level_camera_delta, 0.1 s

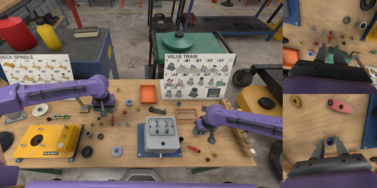R 321 687 245, 0 100 0, -100 0 -1, 38. L -174 581 319, 0 100 0, -100 0 -6, 28. Base. Camera 713, 0 80 60, 100 0 0

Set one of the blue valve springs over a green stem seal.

R500500500500500500462 L500500500 B500500500
